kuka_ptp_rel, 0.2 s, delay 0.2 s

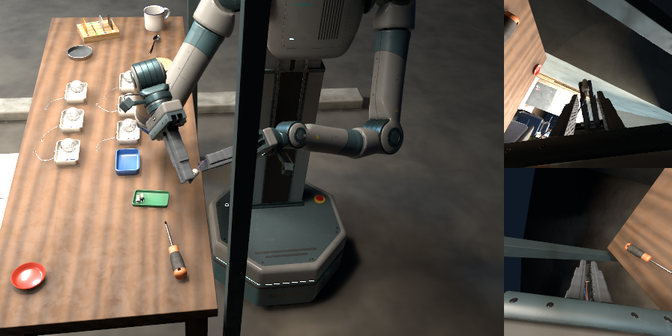R joints 16 30 24 128 -125 96 73, 592 -401 264, 76 29 -58, -49 -33 -81, 11. L joints 36 -3 -65 97 -2 -21 -22, 554 -348 270, 46 -89 9, 48 33 82, 40. Torso joints 767. Camera 1545 -446 1148, -73 15 -67, 15 99 6

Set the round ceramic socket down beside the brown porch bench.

R: PTP_REL {A1 -1.82, A2 3.57, A3 0.62, A4 -3.38, A5 1.87, A6 -1.25, A7 -7.50}
R: GRIP(0.0)
L: PTP_REL {A1 -0.88, A2 2.50, A3 0.05, A4 3.78, A5 0.17, A6 -1.15, A7 0.06}
